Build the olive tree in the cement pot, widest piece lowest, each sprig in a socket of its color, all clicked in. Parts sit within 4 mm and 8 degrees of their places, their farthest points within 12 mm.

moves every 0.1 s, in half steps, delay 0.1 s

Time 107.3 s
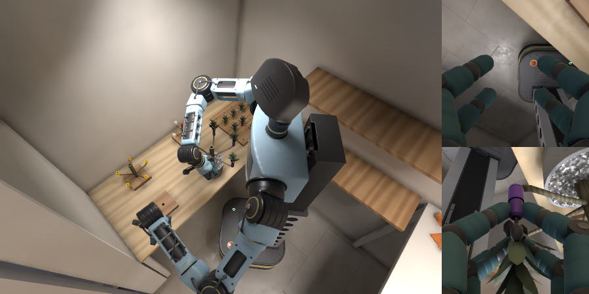C556 R494746382539591515464500593007t519490630i519512630m481505628r481495628e486681448 L445751314500600500511500599038t519527631i519472631m481472631r481528631e500703262

R503496500t500513494i500477488m500483490r500517490
R503498500t500504498i500492497m500494497r500506497
Rt500499500i500501500m500501500r500499500
Rt500497500i500503500m500503500r500497500
Rt500495500i500505500m500505500r500495500
Rt499493500i500506499m500509501r500491501
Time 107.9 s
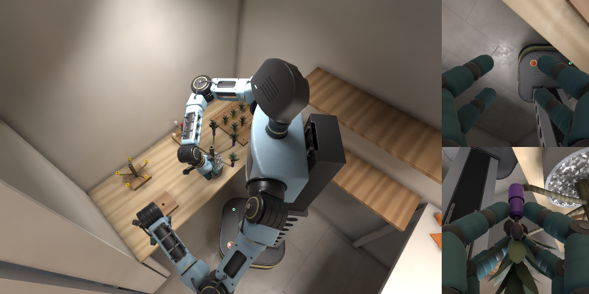C556 R494745382539591515464500593012t519487630i519515631m481508629r481492629e486681448 L445751314500600500511500599038t519527631i519472631m481472631r481528631e500703262

R512492506i500505500m500510502r500490502
R526482510t499494501i500505500m500511502r500489502e501486512
R546466517t500493501i500506501m500511502r500489502
R560448525i500505500m500509501
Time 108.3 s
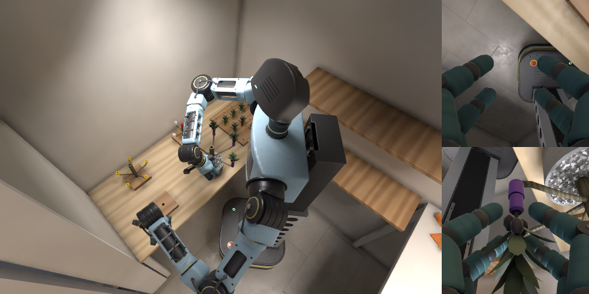C556 R495744383539591515464500593023t518481630i519520631m481516630r481483630e486680449 L445751314500600500511500599038t519527631i519472631m481472631r481528631e500703262

R553426532i500504500
R532408538r500497500
R497396542500500503500t500499500
R463390544499502506500
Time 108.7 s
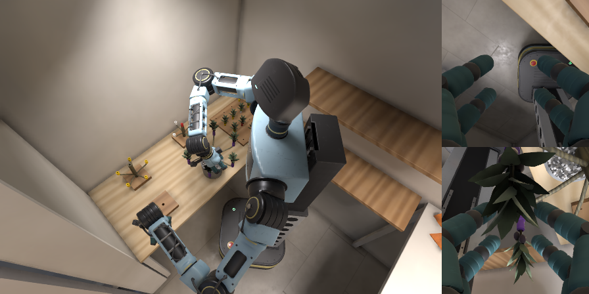C556 R502734387539591515464500593034t519475631i519525631m481525631r481476631e487675455 L445751314500600500511500599038t519527631i519472631m481472631r481528631e500703262

R433396544497504512500e520434543
R411408541493506518500e523426540
R392428540493506523500e523430533
R380448537491506527500
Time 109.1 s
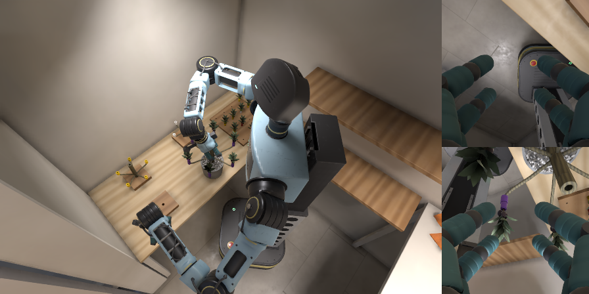C556 R494718393534593512466500594035t519475631i519525631m481525631r481475631e490666462 L445751314500600500511500599038t519527631i519472631m481472631r481528631e500703262

R372472533492506529500
R366492530492508532500
R364512527493508533500
R367528524491508535500
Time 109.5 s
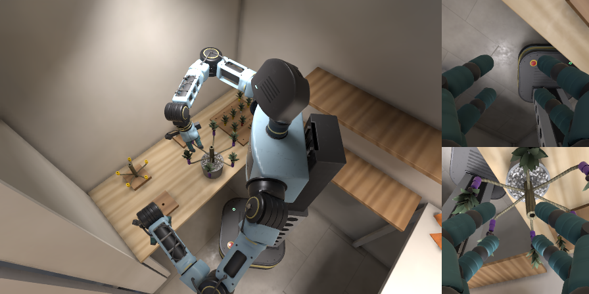C556 R471712398518598505470501595035t519475631i519525631m481525631r481475631e493660465 L445751314500600500511500599038t519527631i519472631m481472631r481528631e500703262

R369544520493508536500
R372556518493508536500
R377564514493508536500
R380570512493508536500
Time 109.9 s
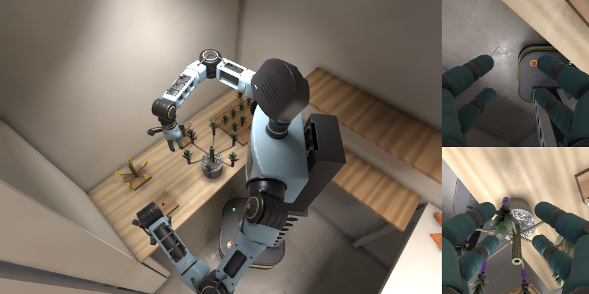C556 R452718401503600500474500596035t519475631i519525631m481525631r481475631e492662464 L445751314500600500511500599038t519527631i519472631m481472631r481528631e500703262

R382576508493508536500
R384582506493508536500
R387584504494508535500
R387586504494508535500
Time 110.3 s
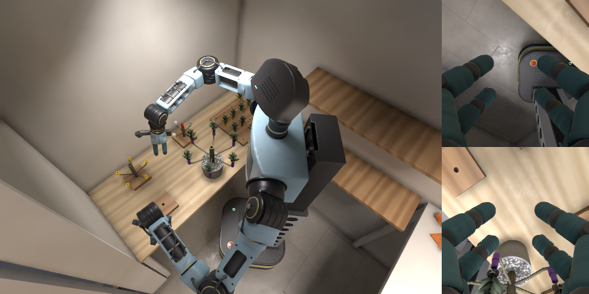C556 R430731402483598496479500598035t519475631i519525631m481525631r481475631e490670460 L445751314500600500511500599038t519527631i519472631m481472631r481528631e500703262

R388588503496508534500e478544452
R392588500494506532500
R400582499496506528500
R412574497497504525500
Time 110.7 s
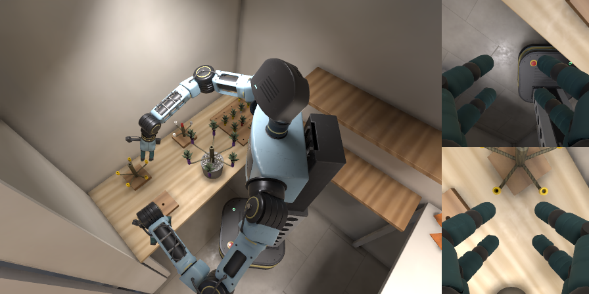C556 R413743402469595494483500598035t519475631i519525631m481525631r481475631e487675454 L445751314500600500511500599038t519527631i519472631m481472631r481528631e500703262

R432558500
R452542500499502511500
R473524501
hold
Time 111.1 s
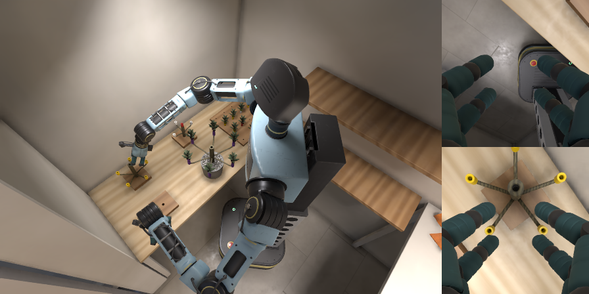C556 R400753401460591493485500599035t519475631i519525631m481525631r481475631e485682444 L445751314500600500511500599038t519527631i519472631m481472631r481528631e500703262

R497504500
hold
R503500500501500502500
hold
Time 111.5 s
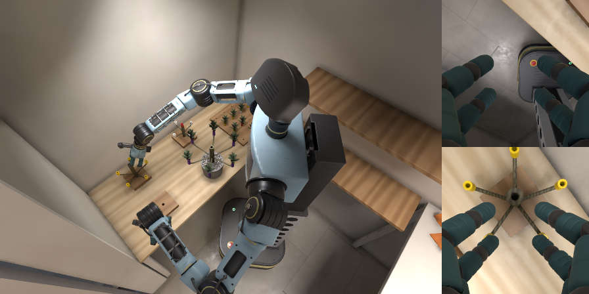C556 R399754401459591493485500599035t519475631i519525631m481525631r481475631e485683443 L445751314500600500511500599038t519527631i519472631m481472631r481528631e500703262

hold
R497508500
R494520499
R489534499
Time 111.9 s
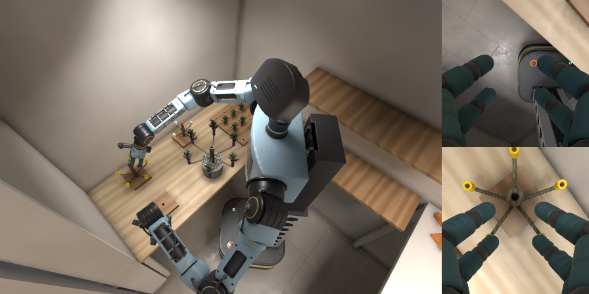C556 R398755401458591494485500599035t519475631i519525631m481525631r481475631e484683442 L445751314500600500511500599038t519527631i519472631m481472631r481528631e500703262

R486544498
R488552497
R490554497
R494548499
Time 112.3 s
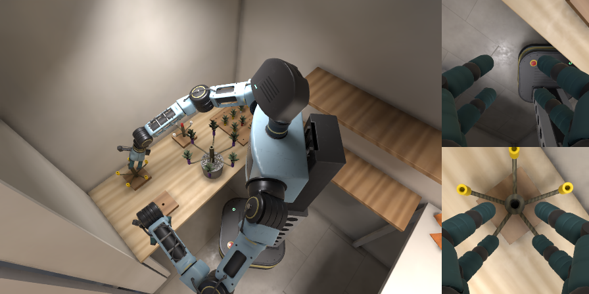C556 R396761401459591494485500599035t519475631i519525631m481525631r481475631e484686437 L445751314500600500511500599038t519527631i519472631m481472631r481528631e500703262

R498538501
R501526502
R503516500t500505500i500495500m500495500r500505500
R503508500
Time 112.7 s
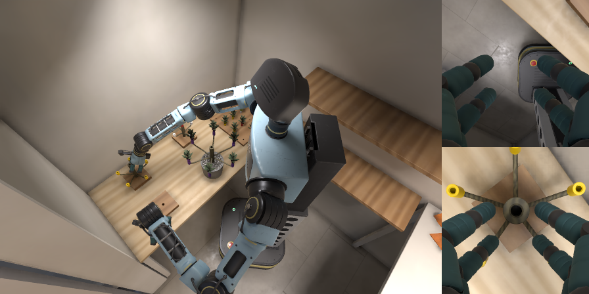C556 R395769400459591494485500599035t519475631i519525631m481525631r481475631e485691430 L445751314500600500511500599038t519527631i519472631m481472631r481528631e500703262

R503504500t500505500m500495500r500505500
Rt500505500i500495500m500495500r500505500
Rt500505500i500495500m500495500r500505500
Rt500505500m500495500r500505500
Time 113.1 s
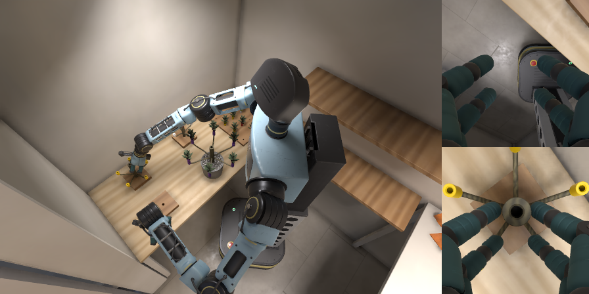C556 R395770400458591494485500599024t519480631i519521631m481520631r481480631e485691429 L445751314500600500511500599038t519527631i519472631m481472631r481528631e500703262

R504498502t500505500i500495500m500495500r500505500
Rt500501500i500501500m500495500r500505500
Rm500495500r500505500
Rt500502500i500498500m500499500r500501500
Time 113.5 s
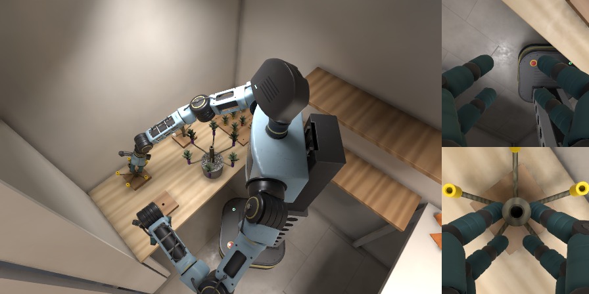C556 R395770400458591494485500599017t519484632i519518631m481514631r481486631e485691429 L445751314500600500511500599038t519527631i519472631m481472631r481528631e500703262

Rt500514495i500479492m500483492r500517492
Rt500525487i500463479m500468479r500532479
Rt500532479i500455466m500461467r500539467
Rt500531480m500466472r500533472
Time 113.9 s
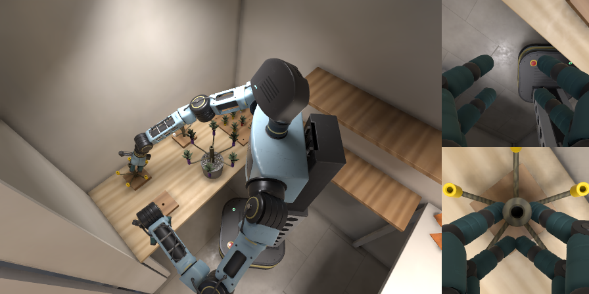C556 R395770400458591494485500599013t519487631i519516631m481505628r481495628e485691429 L445751314500600500511500599038t519527631i519472631m481472631r481528631e500703262

Rt500530481i500455466r500534472
R506496501
hold
R506494501
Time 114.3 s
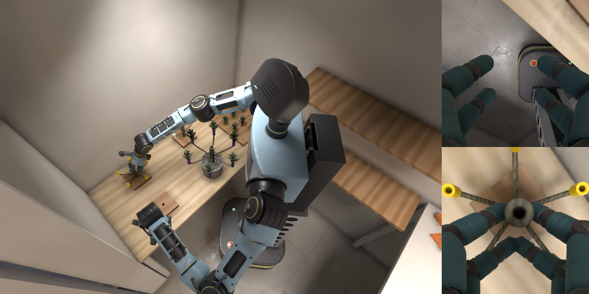C556 R395770400458591494485500599013t519488630i519517631m481505627r481495627e485691429 L445751314500600500511500599038t519527631i519472631m481472631r481528631e500703262

hold
hold
hold
hold
R506484501
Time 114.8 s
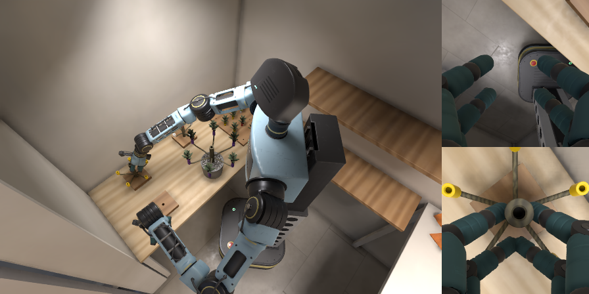C556 R395769400458591494485500599013t519488630i519517631m481505627r481495627e485691429 L445751314500600500511500599038t519527631i519472631m481472631r481528631e500703262

R506468501
R510442503498492501500e495468549
R516420508498484501500
R531406514499472498500
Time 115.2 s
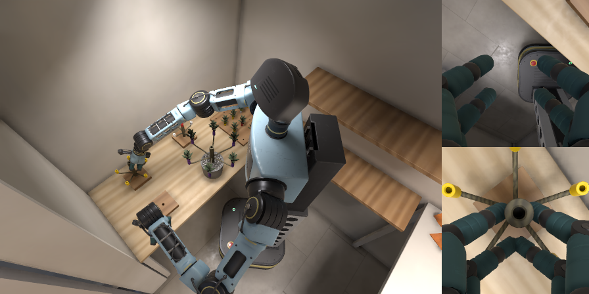C556 R395762400458590492482500598013t519488630i519517631m481505627r481495627e484687436 L445751314500600500511500599038t519527631i519472631m481472631r481528631e500703262

R546400517499462498500
R556398520499454498500
R562402521500450500500
R563406522500448500500
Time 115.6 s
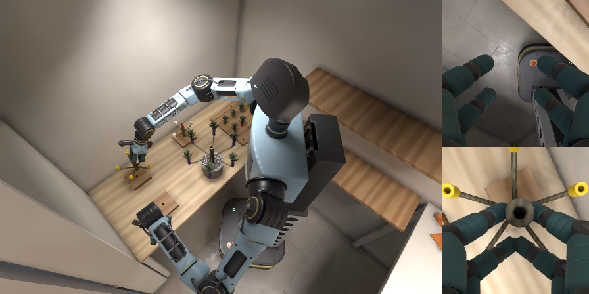C556 R403747403461590483461500592013t519488630i519517631m481505627r481495627e487680453 L445751314500600500511500599038t519527631i519472631m481472631r481528631e500703261

R564414521500448500500e533462573
R563418519499448498500
R565422518499448498500
R565426518499448498500
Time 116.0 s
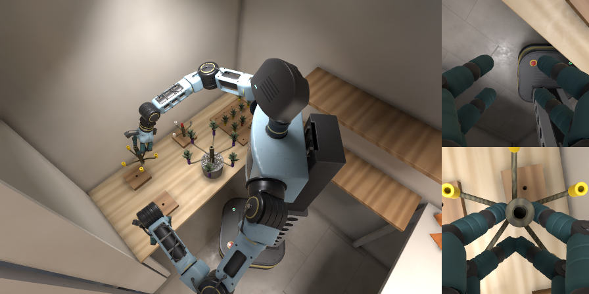C556 R411735406466590475440499580013t519488630i519517631m481505627r481495627e492675462 L445751314500600500511500599038t519527631i519472631m481472631r481528631e500703262

R565428518499448498500t500529482i500455465
R565432518500448497500
R565434515500448497500
R565436515500448500500
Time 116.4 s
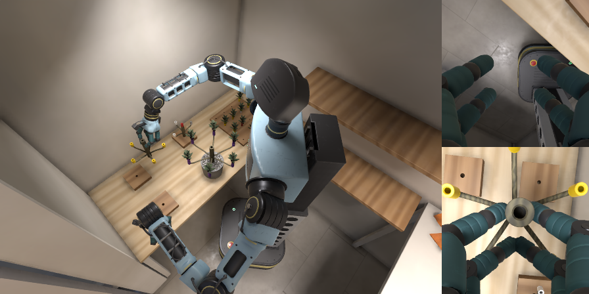C556 R421724409474591466420500560013t519488630i519517631m481505627r481495627e498671470 L445751314500600500511500599038t519527631i519472631m481472631r481528631e500703262

R567440514500448500500
R569442515500448500500
R569444515499448498500e524480522
R571448513499448498500
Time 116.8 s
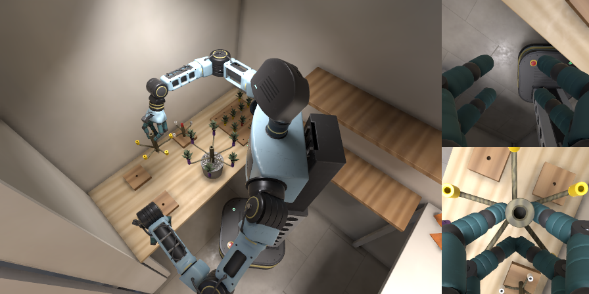C556 R433714411485591460405499533013t519488630i519517631m481505627r481495627e504668477 L445751314500600500511500599038t519527631i519472631m481472631r481528631e500703262

R573452512499448498500
R576456510500448497500
R577458508502448499500
R580462509500448500500
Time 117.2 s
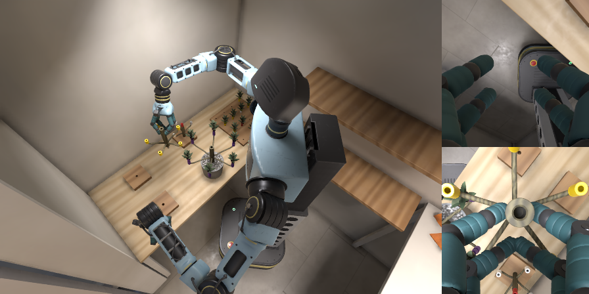C556 R445707413497591458400500505013t519488630i519517631m481505627r481495627e509666480 L445751314500600500511500599038t519527631i519472631m481472631r481528631e500703262

R582468508499448498500
R586476507499448498500
R589482504499448498500
R594490503500448497500
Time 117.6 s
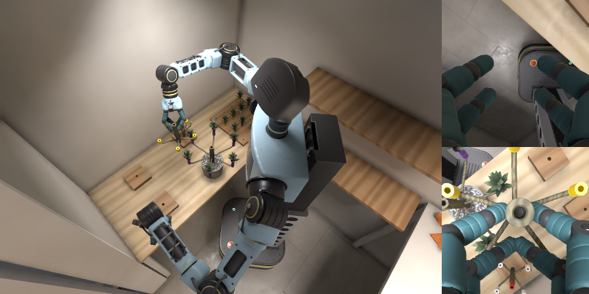C556 R458703415509591459403499478013t519488630i519517631m481505627r481495627e513665483 L445751314500600500511500599038t519527631i519472631m481472631r481528631e500703262

R597496501500448497500
R600504501500448497500e531494517
R601512500499450498500t500529483i500454464e534496514
R603518499499450498500
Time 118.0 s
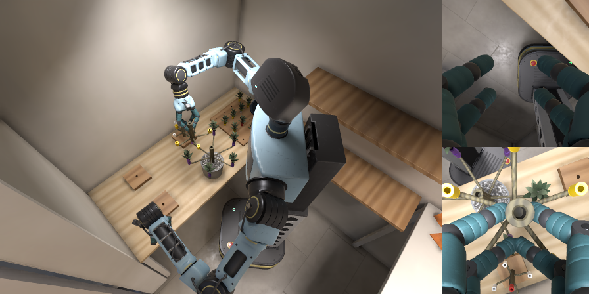C556 R471703415519591463411500455013t519488630i519517631m481505627r481495627e517665485 L445751314500600500511500599038t519527631i519472631m481472631r481528631e500703262

R600522499499454498500
R583522496499462498500
R563516497499472498500
R539510498
